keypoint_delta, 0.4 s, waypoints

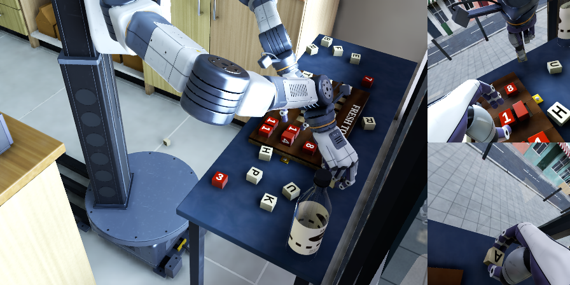R 311 772 692, 0 100 0, 63 0 -78, 25, tips 15 26 124, 24 67 126, 6 67 125, -10 41 60, -21 40 54. L 242 768 886, -9 97 -23, -86 4 51, 40, tips 15 -19 124, 23 -74 126, 6 -74 125, -9 -40 65, -22 -40 58. Base. Camera 1588, 2 69 72, 100 -3 0

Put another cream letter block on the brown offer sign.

R501476561515500498474501509t501512497i499494498m500494498r500501497l500501497 L537480554504500497496500502t500499500i500500500m501500500r500500500l500500501 B500500500
